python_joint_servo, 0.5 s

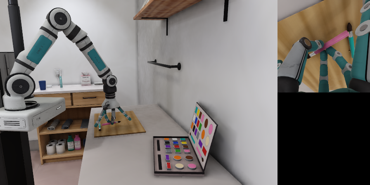R joints -39 27 120 1 33 -85, 407 289 57, -1 1 -100, -56 83 1, 11, tips 0 -13 146, 104 -34 137, 8 11 147, -8 11 147, -107 -35 134. Torso joints 663. Base. Camera 717 -851 474, -12 97 -20, 99 12 -2
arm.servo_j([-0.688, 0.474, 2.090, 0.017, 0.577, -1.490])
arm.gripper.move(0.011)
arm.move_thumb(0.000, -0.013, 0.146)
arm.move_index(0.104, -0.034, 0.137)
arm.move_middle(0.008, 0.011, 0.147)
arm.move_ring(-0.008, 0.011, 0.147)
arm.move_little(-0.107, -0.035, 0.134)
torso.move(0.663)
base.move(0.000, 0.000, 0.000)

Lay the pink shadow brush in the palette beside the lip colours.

arm.servo_j([-0.494, 0.496, 2.050, 0.007, 0.593, -1.287])
arm.gripper.move(0.000)
arm.move_thumb(0.000, -0.011, 0.145)
arm.move_index(0.107, -0.035, 0.134)
arm.move_middle(0.008, 0.010, 0.146)
arm.move_ring(-0.008, 0.008, 0.146)
arm.move_little(-0.108, -0.035, 0.134)
